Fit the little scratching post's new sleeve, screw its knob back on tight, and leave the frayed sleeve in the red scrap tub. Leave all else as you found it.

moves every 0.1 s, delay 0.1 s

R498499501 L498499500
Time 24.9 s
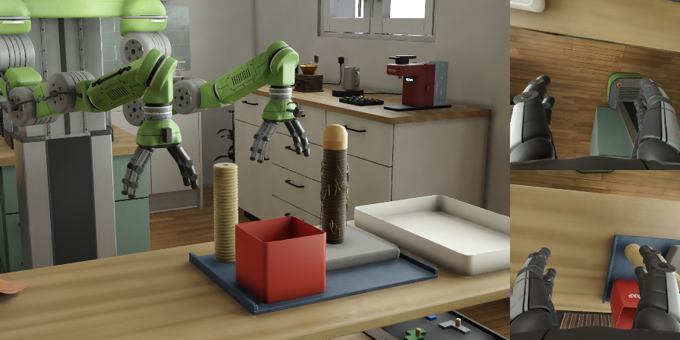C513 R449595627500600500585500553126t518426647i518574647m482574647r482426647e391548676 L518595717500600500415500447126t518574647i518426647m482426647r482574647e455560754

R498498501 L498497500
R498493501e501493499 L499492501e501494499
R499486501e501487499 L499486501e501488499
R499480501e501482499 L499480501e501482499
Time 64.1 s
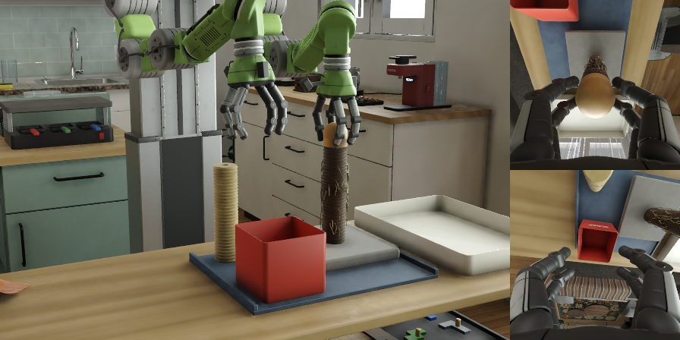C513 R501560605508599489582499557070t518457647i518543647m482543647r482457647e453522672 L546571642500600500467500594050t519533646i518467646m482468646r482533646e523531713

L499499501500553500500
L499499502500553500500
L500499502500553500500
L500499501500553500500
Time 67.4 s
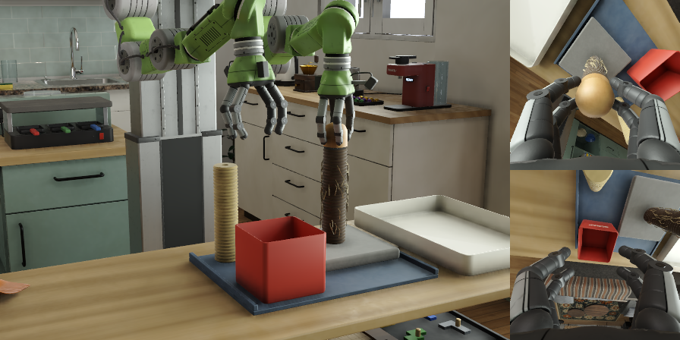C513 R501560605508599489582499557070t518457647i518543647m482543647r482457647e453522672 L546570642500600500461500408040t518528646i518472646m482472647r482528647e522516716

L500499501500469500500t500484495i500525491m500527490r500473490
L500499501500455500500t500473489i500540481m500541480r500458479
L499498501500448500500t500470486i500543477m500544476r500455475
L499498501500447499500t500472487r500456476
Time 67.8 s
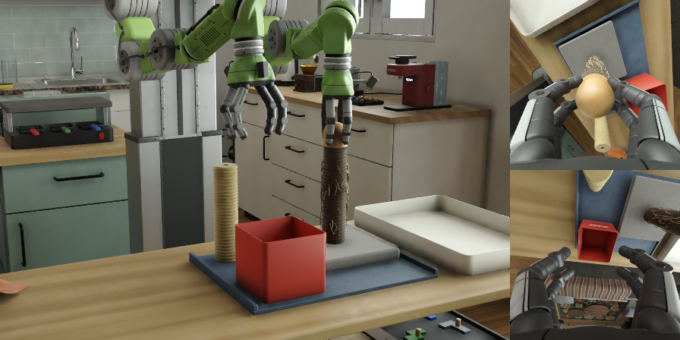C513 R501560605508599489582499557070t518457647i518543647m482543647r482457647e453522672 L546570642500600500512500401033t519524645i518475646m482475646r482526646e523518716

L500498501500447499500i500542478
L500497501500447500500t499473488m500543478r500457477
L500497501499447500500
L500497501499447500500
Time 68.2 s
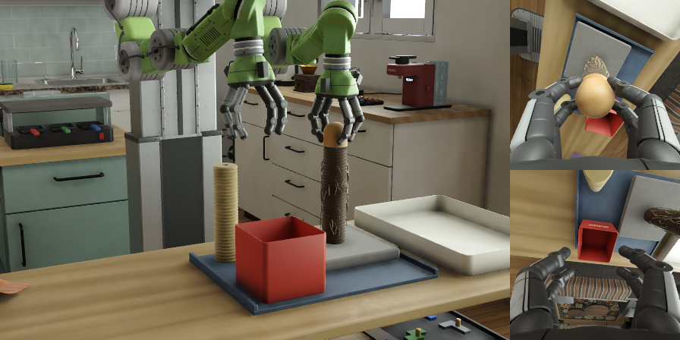C513 R501560605508599489582499557070t518457647i518543647m482543647r482457647e453522672 L546570642500600500579500438033t519524645i518475646m482475645r482525646e523523715

L500497501500447500500
L500497501500447500500
L500497501500447499500
L500497501500447499500e501504497
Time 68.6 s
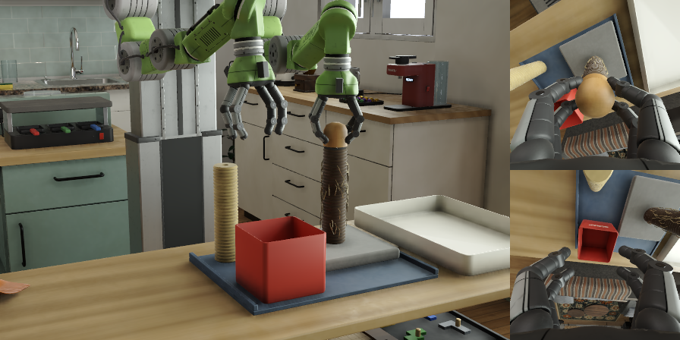C513 R501560605508599489582499557070t518457647i518543647m482543647r482457647e453522672 L545570642500600500599500512033t519524645i518475646m482475646r482525646e523528714

L500497501500448500500e501498499
L500497501500448500500
L500497501500447499500e501500496
L500496501500447499500e501498497
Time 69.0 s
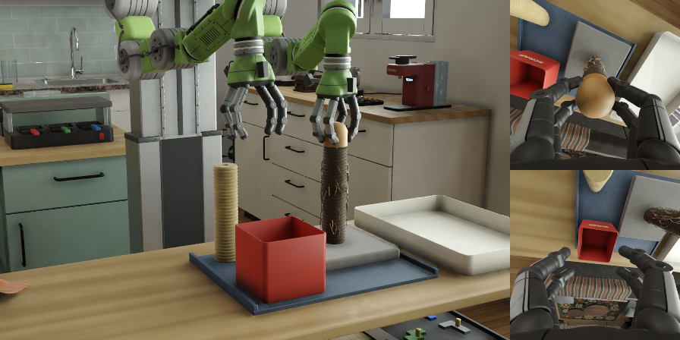C513 R501560605508599489582499557070t518457647i518543647m482543647r482457647e453522672 L545570642500600500562500579033t519524645i518475646m482475645r482525646e523530713

L500496501500447500500e501497498
L500496501499447500500e501497498
L500496501500447500500e501497497
L500496502500446500500e501498496
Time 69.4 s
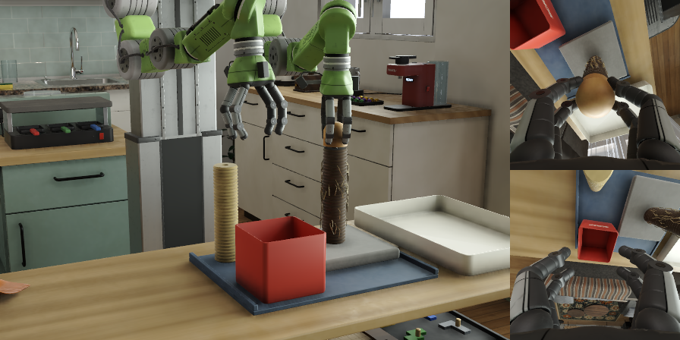C513 R501560605508599489582499557070t518457647i518543647m482543647r482457647e453522672 L545570642500600500488500599033t519524645i518475646m482476646r482525646e523530713

L500496502500447500500e501499497
L500496501500451500500
L500496502500469500500
L499496502500488500500i501542478m501542478r501457477
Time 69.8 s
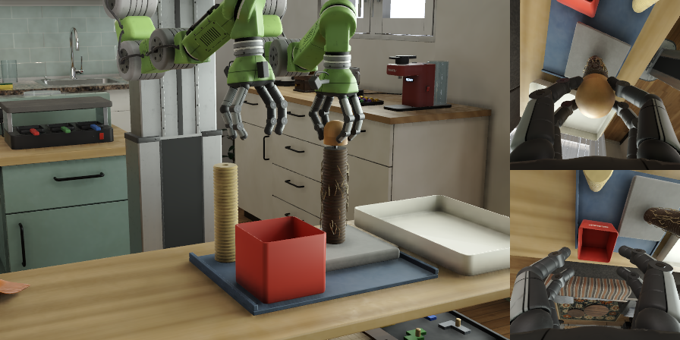C513 R501560605508599489582499557070t518457647i518543647m482543647r482457647e453522672 L546569642500600500425500566033t519524645i518475645m482476646r482525646e523530713

Lt499475490i501539481m501539481r501460480
Lt499482493i501531487m501530487r501468486
Lt499482494i501530487m501530487r501468487
Li501530487m501530487r501468487
Li502530487m502530487r502468486
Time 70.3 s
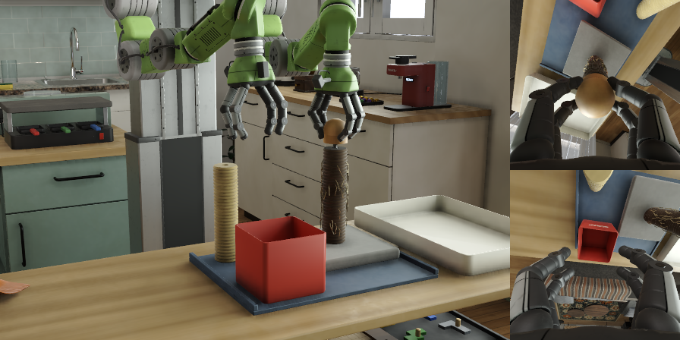C513 R501560605508599489582499557070t518457647i518543647m482543647r482457647e453522672 L546568642500600500422500562033t519524645i518475646m482475646r482526646e523530712

Li502530487m502530487r502468486
L500497501i502530487m502530487r502468486
L500494501i502530487m502530487r502468486
L500489502i502530487m502530487r502467486
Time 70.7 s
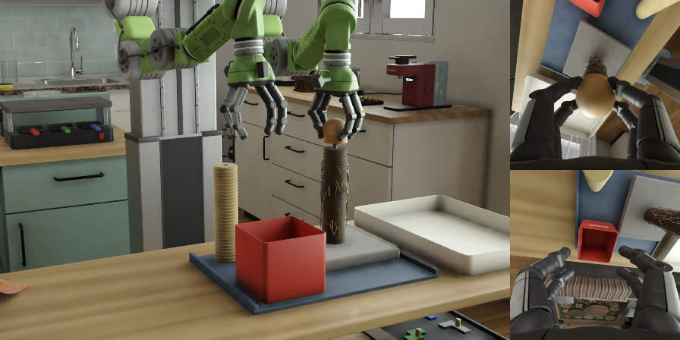C513 R501560605508599489582499557070t518457647i518543647m482543647r482457647e453522672 L546568642500600500422500563033t519525645i518475646m482476646r482526646e523530712

R501499502 L501483503t498481493i502530487m502530487r502467486
R505499507499498500500 L507481506500498500500i502530487m502530487r502467486
R512500513499496500500 L517484511500495500500t498478491i502534484m502534484r502463483
R521501519500494500500 L527490518500493500500t499475489i502538481m502538481r502460480e512488509
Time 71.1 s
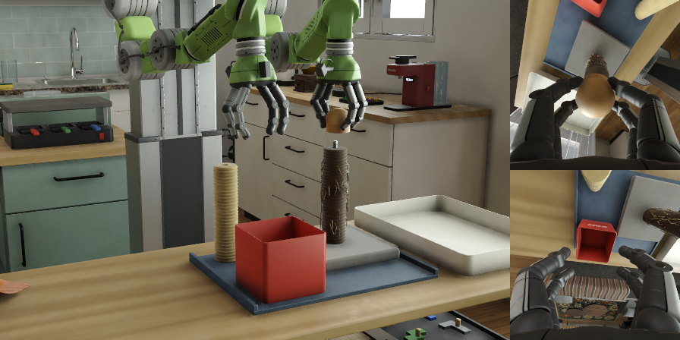C513 R502560606509599489581500559070t518457647i518543647m482543647r482457647e453522673 L548562643500600500421500561034t519525645i518475646m482475646r482526646e524526713

R529502526500492500500 L537495523500491500500t499472488i502542478m502542478r502456477e515493511
R534503530500491500500 L542498526500490500500i502542478m502542478r502456477e517498511
R536504533500491500500 L542501527500489500500i502542478m502542478r502456477e518501510
R538501532500490499500 L542498525500489499500i502541478m502541478r502456477e518499509
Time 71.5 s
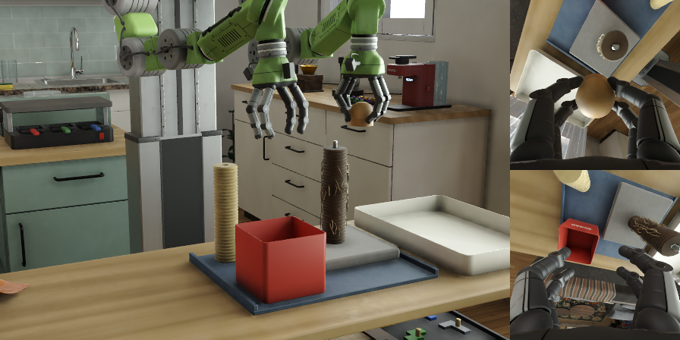C513 R515562617509599490573500568070t518457647i518543647m482543647r482457647e458523677 L564560653500600500413500550033t519524645i518476645m482476646r482526646e530523717

R537503532500490499500 L541499526501489499500i502541478m502541478r502456477e519498508
R536503532500490500500 L540498525500489500500i502541478m502542478r502456477e519498508
R535502532500490500500 L538498523500490500500i502542478m502542478r502457477
R533502530500490499500 L531498520500492499500i502542478m502542478r502457477
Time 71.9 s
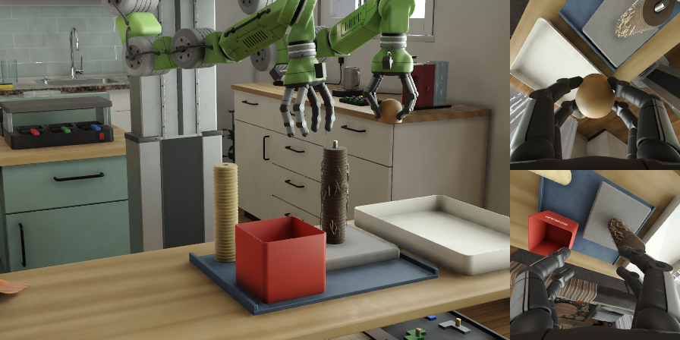C513 R532563631511599491562500578070t518457647i518543647m482543647r482457647e465522682 L582560663500600500406500535033t519524645i518476645m482476646r482526646e538523722

R530501527500491499500 L521498514500494499500i502541478m502541478r502456477
R523501522500493499500 L511498508i502541478m502541478r502456477
R515500515500496499500 L503498503i502541478m502542478r502457477
R506500507500498499500 Li502542478m502542478r502457477
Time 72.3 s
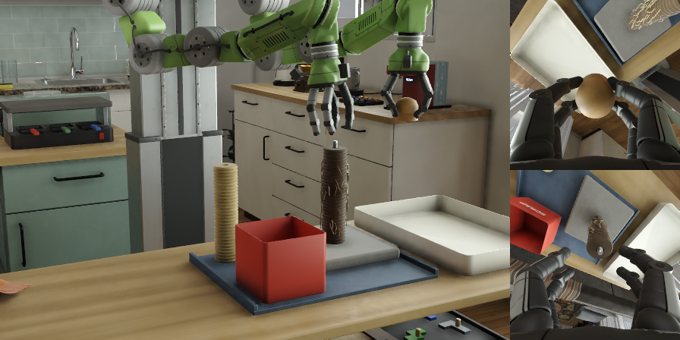C513 R545564641512599492553500585070t518457647i518543647m482543647r482457647e472522685 L591560668500600500404500528033t519524645i518476645m482476645r482526646e543522724

R501499503 Li502542478m502542478r502457477
Li502541478m503541478r502456477
Li503541478m503541478r503456477
Li503542478m503541478r503456477
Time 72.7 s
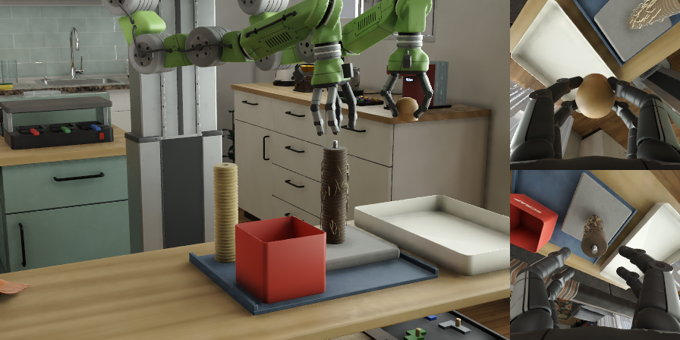C513 R546564642513599492552500586070t518457647i518543647m482543647r482457647e474522686 L591560668500600500404500528033t519524645i518476645m482476645r482526646e543522724

L499499501500499500500i503542477m503542478r503457476
Li503542477m503541478r503457476
R497499500 L498498501i503541477m503541478r503456476
Li503542478m503541478r503457477
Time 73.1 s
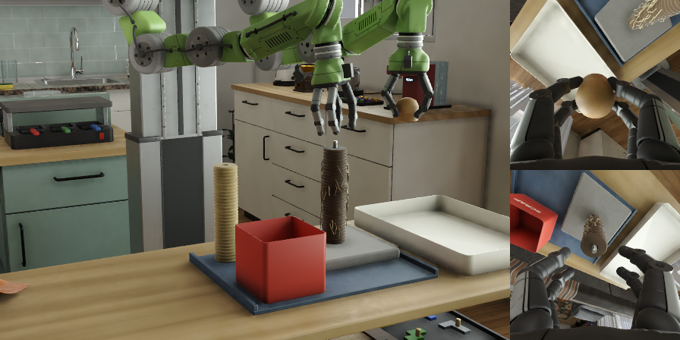C513 R546564642513599492552500586070t518457647i518543647m482543647r482457647e474522686 L591560668500600500404500527033t519524645i518476645m482476645r482525646e543522724

R497499500 Li503542478m503542478r503457477
Li503541478m503541478r503457477
Li503541478m503541478r503457477
R498500501t500503500i500497500m500497500r500503500 Li503541478m503541478r503457477
R498505501t500505500i500495500m500495500r500505500 Li503541478m503541479r503457477
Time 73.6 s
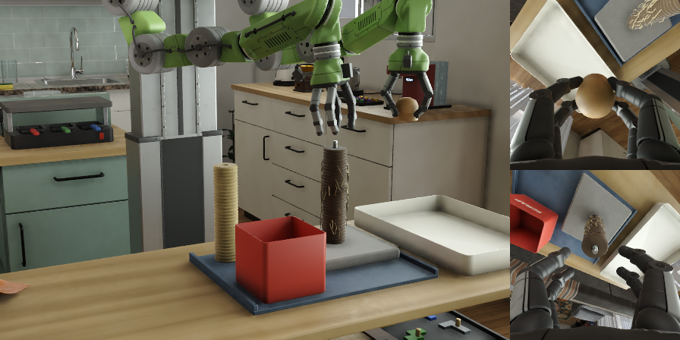C513 R546564642513599493552500586070t518457647i518543647m482543647r482457647e473522686 L591560668500600500404500527033t519524645i518476645m482476645r482525646e543522724

R498512500t500501500i500499500m500499500r500501500 Li503542478m503541479r503457477
R498522500t500508499i500487499m500487499r500513499 Li503542478m503541478r503457477
R497531500500500500500t500502500i500498500m500498500r500502500e497511500 Li503541478m503541478r503457477
R497536501t500508499i500489499m500489499r500511499 Li503541478m503541478r503457477
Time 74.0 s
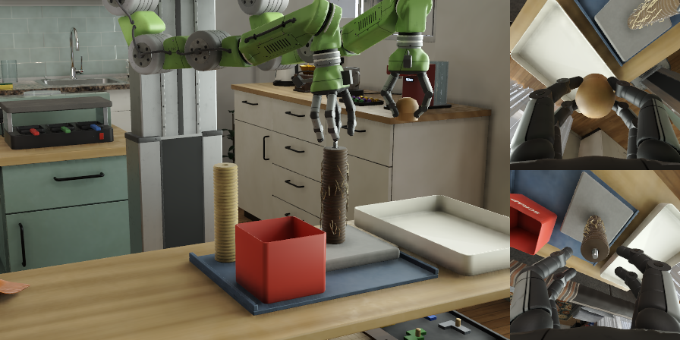C513 R546570642513599492552500586061t518461647i518538647m482538647r482462646e473525686 L591560668500600500404500527033t519524645i518476645m482476645r482526646e543522724

R497535501t500498500i500504500m500504500r500496500 Li503541477m503541478r503457476
R497531501 Li503542478m503541479r503457477
R497524501 Li503541478m503541479r503457477
R498516501 Li503541478m503541478r503457477
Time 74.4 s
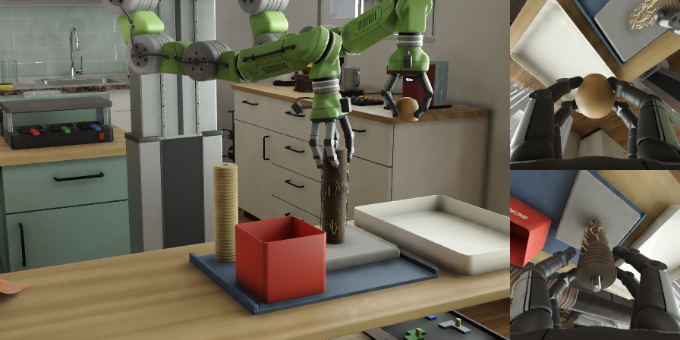C513 R545585642512599493552500586056t518463646i518535646m482535646r482465646e471531687 L591560668500600500404500527033t519524645i518476645m482476645r482525646e543522724

R499509501 Li503541477m504541478r503457476
R499503501 Li504542477m504541478r504457476
Li504541478m504541479r504457477
Li504541478m504541478r504457477
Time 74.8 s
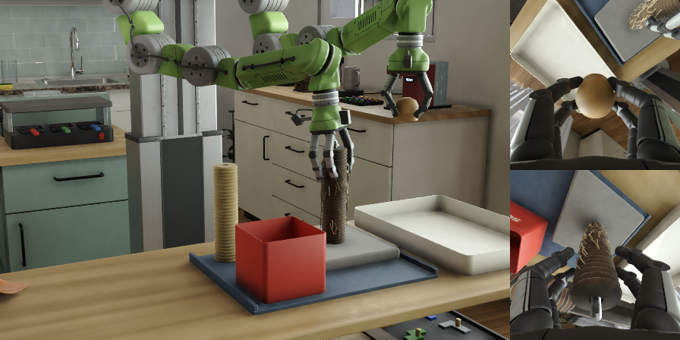C513 R545590642512599493552500586060t518462646i518538646m482538646r482463646e471533687 L591560668500600500404500527033t519524645i518476645m482476645r482525646e543522724

Li504541478m504541479r504457477
R498499500t500503500i500497500m500497500r500503500 Li504541477m504541478r504457476
Rt500505500i500495500m500495500r500505500 Li504541477m504541478r504457476
Rt500505500 Lt498473488i504541478m504541479r504457477
Rt500505500i500495500m500495500r500505500 Li504541478m504541478r504457477
Rt500505500i500495500m500495500r500505500 Li504541477m504541478r504457477
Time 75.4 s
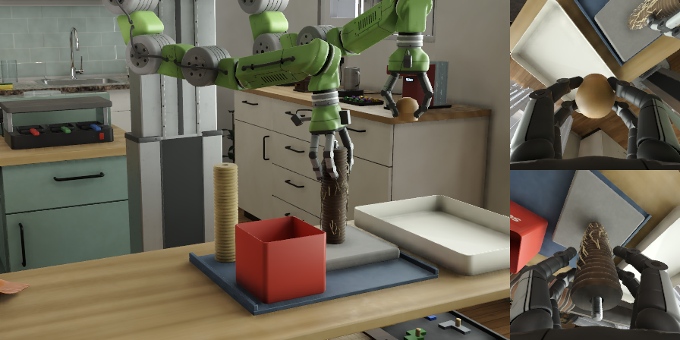C513 R545590642513599493552500586052t518466646i518534646m482534646r482466646e471533687 L591560668500600500404500527033t519524645i518476645m482476645r482526646e543522724

Rt500505500i500495500m500495500 Li504541478m504541478r504457477
Rt500505500i500495500m500495500r500504500 Li504541478m504541478r504457477
Rt500505500i500495500m500501500r500505500 Li504541478m504541478r504457477
Rt500499500i500495500m500501500r500500501 Li504541477m504541478r504457477
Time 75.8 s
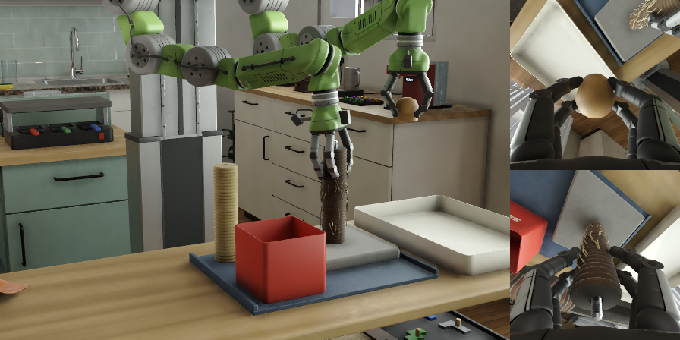C513 R545590642513599493552500586041t518472647i518529646m482530647r482470646e471533687 L591560668500600500404500527033t519524645i518476645m482476645r482526646e543522724

Rt500503499i500496499m500494499r500504499 Li504541477m504541478r504457477
Rt500507498i500489497m500486497r500510497 Li504541477m504541478r504457477
Rt500512497i500485496m500483496r500516496 Li504541478m504541478r504457477
Ri500484496m500484496r500516496 Li504541478m504541478r504457477
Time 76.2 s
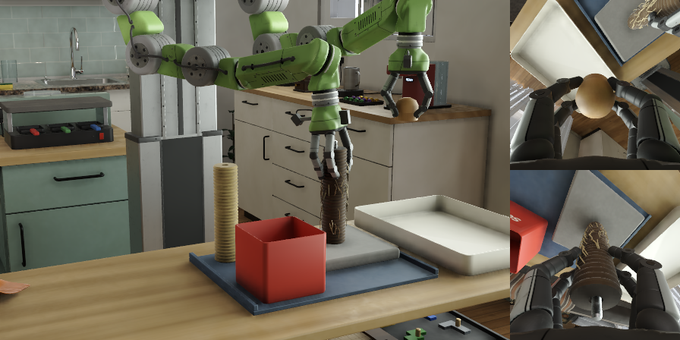C513 R545590642513599493552500586038t518473646i518527646m482529647r482472646e471533687 L591560668500600500404500527033t519524645i518476645m482476645r482526646e543522724

R498496500t500511497m500484496 Li504541478m504541478r504457477
R498493500i500485495m500483495r500516495 Li504541477m504541478r504457477
R498483500 Li504541477m504541478r504457477
R498473501 Li504541478m504541479r504457477
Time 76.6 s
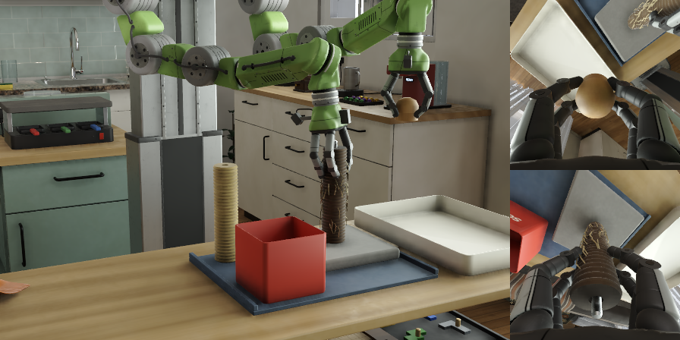C513 R545589642512599493552500586036t519475646i518526646m482529646r482473646e471533687 L591560668500600500404500527033t519524645i518476645m482476645r482526646e543522724

R498461501 Li504541478m504541479r504457477
R498454501 Li504541478m505541478r504457477
R498449500 Li504541478m505541478r504457477
R498448500 Li505541478m505541479r505457477
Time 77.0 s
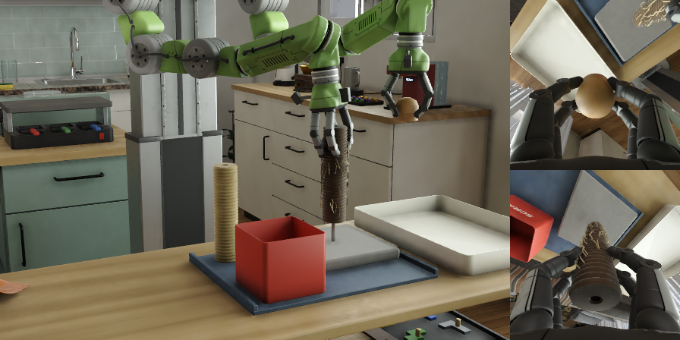C513 R545575642513599493552500586035t519475646i518526646m482528646r482473646e471527687 L591560668500600500404500527033t519524645i518476645m482476645r482526646e543522724

R498446500 Li505541478m505541479r505457477
R498446501 Li505541478m505541479r505457477
R498447501 Li505541478m505541478r505457477
R498448501 Li505541478m505541479r505457477
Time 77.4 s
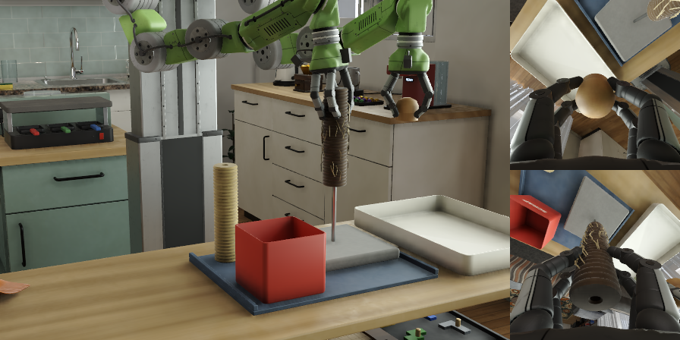C513 R545553642513599493552500586035t519475646i518526646m482528646r482473646e474515685 L591560668500600500404500527033t519524645i518476645m482476646r482526646e543522724

R498451501 Li505541478m505541479r505457477
R498454501 Li505541478m505541479r505457477
R498465501 Li505541478m505541479r505457477
R498477501 Li505541478m505541479r505457477
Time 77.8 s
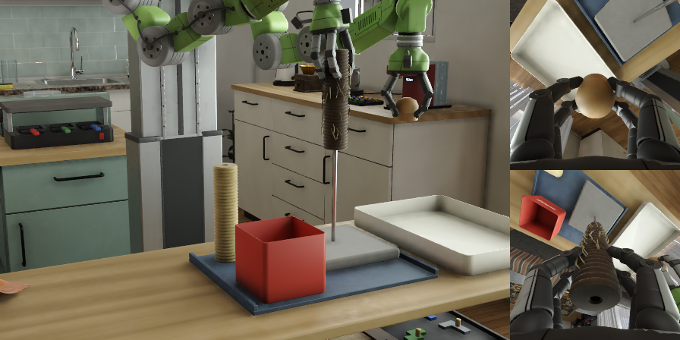C513 R545533642513599493552500586035t519475646i518526646m482528646r482473646e476501684 L591560668500600500404500527033t519524645i518476645m482476646r482526646e543522724

R497489501 Li505541478m505541479r505457477
Li505541478m505541479r505457477
Li505541478m505541479r505457477
Li505541478m505541479r505457477
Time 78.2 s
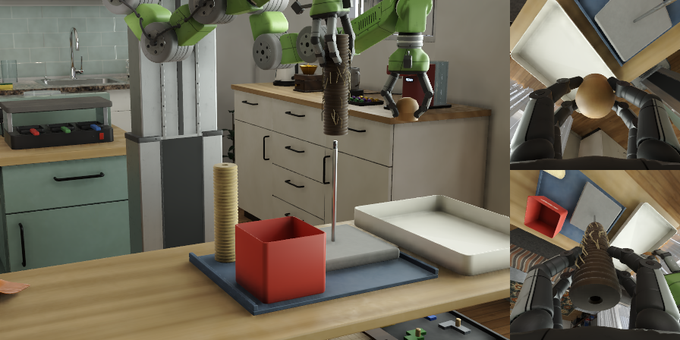C513 R545527642513599493552500586035t519475646i518526646m482528646r482473646e476496684 L591560668500600500404500527033t519524645i518476645m482476646r482526646e543522724

Li505541478m505541479r505457477
Li505541478m505541479r505457477
R496499498 Li505541478m505541479r505457477
R493499493500501500500 Li505541478m505541479r505457477
R487500485500504500500 Li505541478m505541479r505457477
R481501475500506500500 Li505541478m505541479r505457477
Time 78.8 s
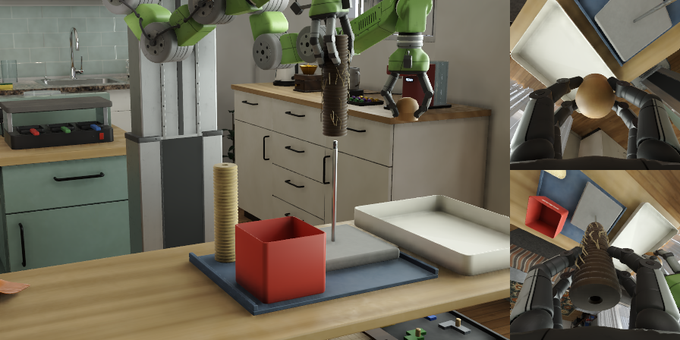C513 R544527641512599493552500585035t519475646i518526646m482528646r482473646e476497683 L591560668500600500404500527033t519524645i518476645m482476646r482526646e543522724

R475504467500508500500 Li505541478m505541479r505457477
R473509463500509500500 Li505541478m505541479r505457477
R472515462500509500500 Li505541478m505541479r505457477
R472519463500508500500 Li505541478m505541479r505457477
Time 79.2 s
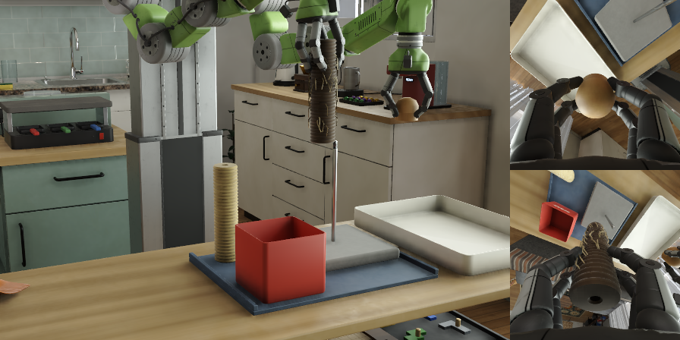C513 R535530628511599492561500579035t519475646i518526646m482528646r482473646e472499677 L591560668500600500404500527033t519524645i518476645m482476646r482526646e543522724

R473522464499508500500 Li505541478m505541479r505457477
R473523464499509500500 Li505541478m505541479r505457477
R473523464500509500500t499510497i501485496m501484496r501517495 Li505541478m505541479r505457477
R473523464500509500500 Li505541478m506541479r505457477
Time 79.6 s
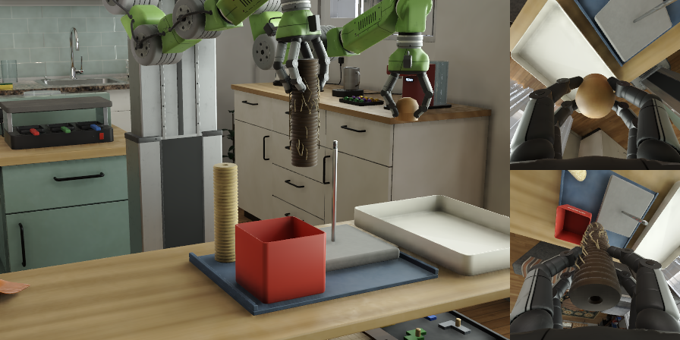C513 R524540611510599490571500571035t519475646i518526646m482528646r482473646e467505670 L591560668500600500404500527033t519524645i518476645m482476646r482526646e543522724

R475525466499508499500 Li505541478m506541479r505457477
R477528470499507499500i501485496m501484496r501516495 Li506541478m506541479r506457477
R482532478499506500500i501485496m501484496r501516495 Li506541478m506541479r506457477
R488538486499504500500i501485496m501484496r501516495 Li506541478m506541479r506457477
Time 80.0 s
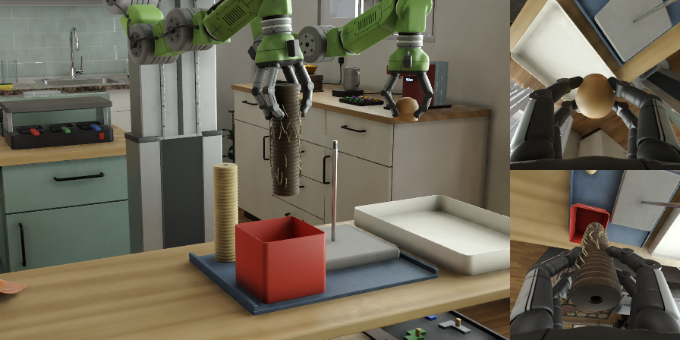C513 R514551596509599490579499562035t519475646i518526646m482528646r482473646e463512662 L591560668500600500404500527033t519524645i518476645m482476646r482526646e543522724

R494544494i501485496m501483496r501516495 Li506541478m506541479r506457477
R498548499i501485495m501483496r501516495 Li506541478m506541479r506457477
R500548502i501485495m501483495r501516495 Li506541478m506541479r506457477
R500548503i501485495m501483495r501516495e499517503 Li506541478m506541479r506457477
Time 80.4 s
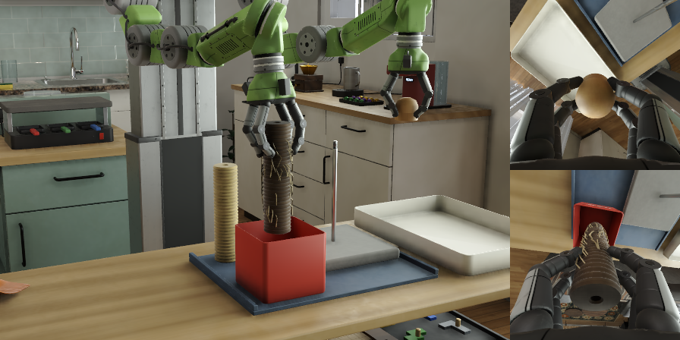C513 R511570591508599489581500559035t519475646i518526646m482528646r482473646e461522661 L591560668500600500404500527033t519524645i518476645m482476646r482526646e543522724

R499543503i501485495m501483495r501516495e499512502 Li506541478m506541479r506457477
R499537502i501485496m501484496r501516495 Li506541478m506541479r506457477
R499529502i501485496m501484496r501516495 Li506541478m506541479r506457477
R500519502i501485496m501484496r501517495 Li506541478m506541479r506457477
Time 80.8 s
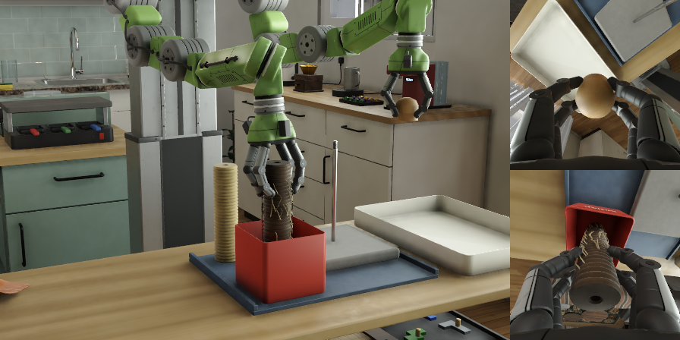C513 R511589591508599489581500559035t519475646i518526646m482528646r482473646e460529662 L591560668500600500404500527033t519524645i518476645m482476646r482526646e543522724

R500511502i501485495m501484495r501517495 Li506541478m506541479r506457477
R499506502i501485495m501484495r501516495 Li506541478m506541479r506457477
R499503502i501485495m502484496r501516495 Li506541478m506541479r506457477
Ri502485496m502484496r502517495 Li506541478m506541479r506457477
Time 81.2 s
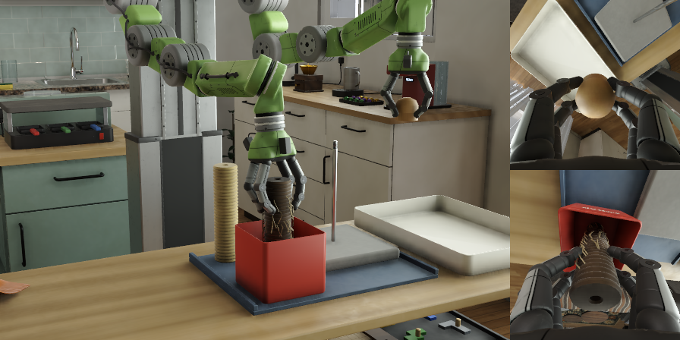C513 R511596592509599489581500559035t519475646i518526646m482528646r482473646e460531662 L591560668500600500404500527033t519524645i518476645m482476646r482526646e543522724

Ri502485496m502484496r502516495 Li506541478m506541479r506457477
Ri502485496m502484496r502516495 Li506541478m506541479r506457477
Ri502485495m502484496r502517495 Li506541478m506541479r506457477
R498500501t500505498i501492498m501492498r501508498 Li506541478m506541479r506457477
R498500501500501500500t500499500i500499500m500499500r500500501 Li506541478m506541479r506457477
Ri500501500m500501500r500499500 Li506541478m506541479r506457477
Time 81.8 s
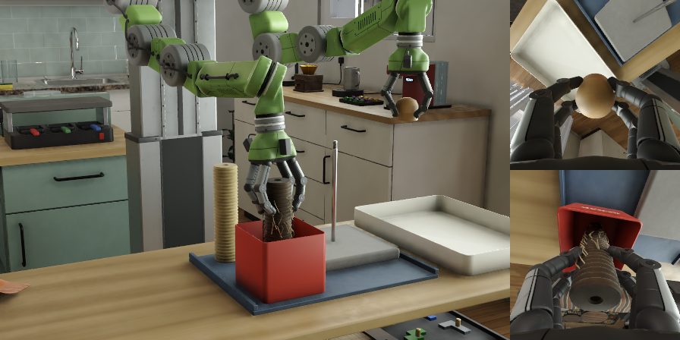C513 R511596591509599488581500559036t519474646i518526646m482529646r482472646e460531662 L591560668500600500404500527033t519524645i518476645m482476646r482526646e543522724

Rt500499500i500502500m500502500r500499500 Li506541478m506541479r506457477
R498499502t500498500i500502500m500502500r500499500 Li506541478m506541479r506457477
Rt500497500i500502500m500502500r500497500 Li506541478m506541479r506457477
R499495501t500489500i500509500m500508500r500491500 Li506541478m506541479r506457477
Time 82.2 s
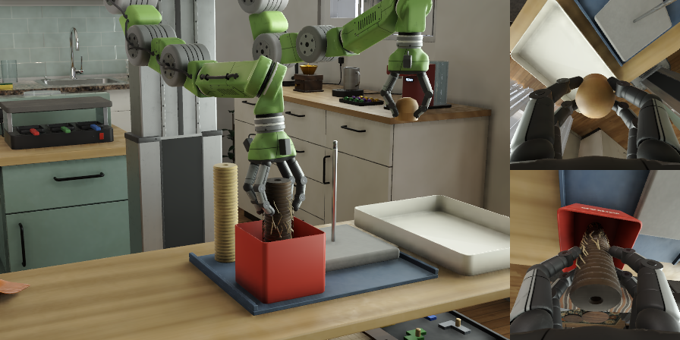C513 R511596592508599488581500558040t519472646i518528646m482531646r482470647e460531662 L591560668500600500404500527033t519524645i518476645m482476646r482526646e543522724

R499487501t499485500i500514500m500513500r500485500 Li506541478m507541479r506457477
R499473501r500489500 Li506541478m507541479r506457477
R498460502m500506500r500494500 Li506541478m507541479r506457477
R497452503 Li507541478m507541479r506457477
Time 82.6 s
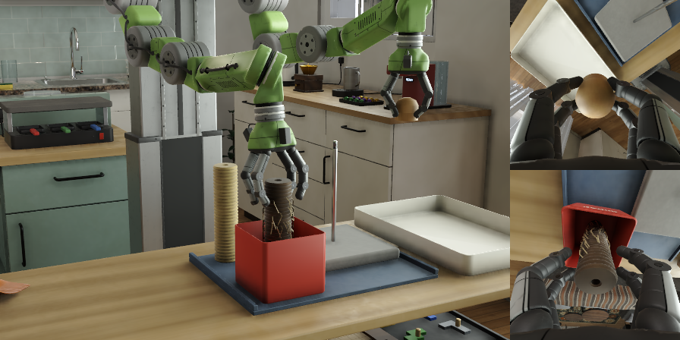C513 R511589592509599488581500558067t518458646i518541647m482543646r482458647e460530662 L591560668500600500404500527033t519524645i518476645m482476646r482526646e543522724

R495453506 Li507541478m507541479r507457477
R490462514i500501500 Li507541478m507541479r507457477
R483477526 Li507541478m507541479r507457477
R476491536501499500500 Li507541478m507541479r507457477
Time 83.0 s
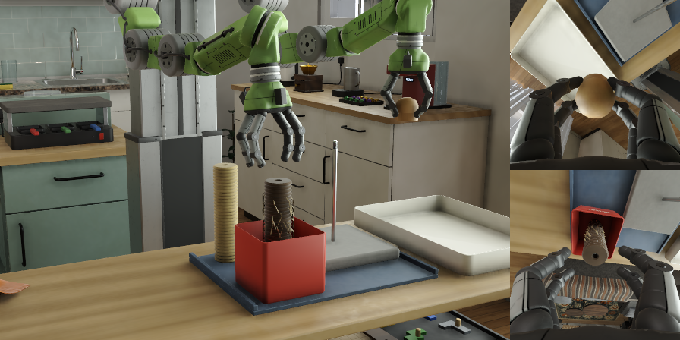C513 R508571596509599488581500558070t518457646i518542646m482543646r482457647e459525664 L591560668500600500404500527033t519524645i518476645m482476646r482526646e543522724

R472499542 Lt498472487i507541477m507541478r507457476
R470502545501499501500 Li507541477m507541478r507457476
R469503546 Li507541478m507541479r507457477
R470504545501499501500 Li507541478m507541479r507457477
